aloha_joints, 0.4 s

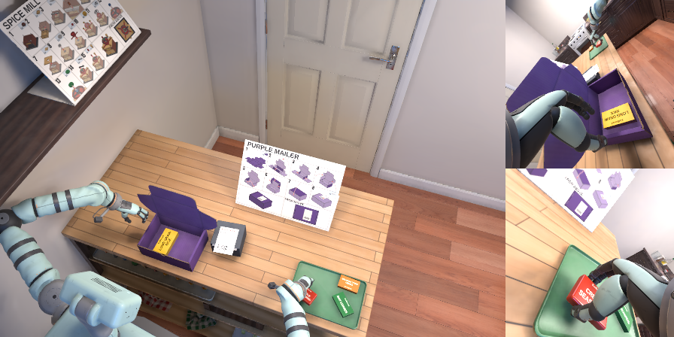R joints 42 80 -43 107 71 -72 79, 518 -391 942, 0 0 -100, 97 -25 0, 46, tips 13 10 105, 17 68 106, 3 69 105. L joints 107 96 -101 116 137 -52 -15, 439 264 1078, 0 0 -100, -53 85 0, 40, tips 12 -13 104, 18 -65 105, 4 -66 105. Torso joints 269. Base. Camera -77 -545 2446, 54 30 -79, 46 -89 -3
[1.870, 1.673, -1.765, 2.030, 2.388, -0.912, -0.269, 0.49, 0.012, -0.013, 0.104, 0.018, -0.065, 0.105, 0.004, -0.066, 0.105, 0.735, 1.402, -0.759, 1.863, 1.236, -1.252, 1.387, 0.57, 0.013, 0.010, 0.105, 0.017, 0.068, 0.106, 0.003, 0.069, 0.105, 0.269, 0.000, 0.000, 0.000]

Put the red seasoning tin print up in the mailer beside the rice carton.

[1.869, 1.671, -1.765, 2.029, 2.389, -0.911, -0.270, 0.50, 0.012, -0.013, 0.104, 0.019, -0.065, 0.105, 0.004, -0.066, 0.105, 0.853, 1.378, -0.737, 1.983, 1.402, -1.302, 1.193, 0.38, 0.013, 0.021, 0.104, 0.017, 0.060, 0.105, 0.003, 0.065, 0.105, 0.269, 0.000, 0.000, 0.000]
